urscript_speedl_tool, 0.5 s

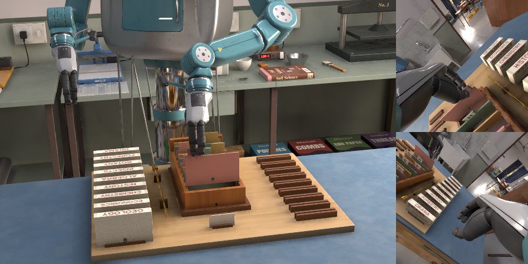R -352 448 1462, 0 100 0, 17 0 -99, 25, tips 15 27 125, 21 66 125, 4 67 125. L -20 520 1246, -2 100 -2, -8 2 100, 0, tips 16 -41 124, 20 -54 125, 4 -53 124. Base. Camera 690, -1 36 93, 100 3 0

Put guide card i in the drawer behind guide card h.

speedl(in_tool([0.000, 0.000, 0.000, 0.00, 0.00, 0.00]), a=5) # right
rq_move(188) # right
set_thumb([0.000, 0.000, 0.000]) # right
set_index([0.000, 0.000, 0.000]) # right
set_middle([0.000, 0.000, 0.000]) # right
speedl(in_tool([0.000, 0.000, 0.014, 0.00, 0.00, 0.00]), a=5) # left
rq_move(255) # left
set_thumb([0.000, 0.000, 0.000]) # left
set_index([0.000, 0.000, 0.000]) # left
set_middle([0.000, 0.000, 0.000]) # left
set_base([0.000, 0.000, 0.000])
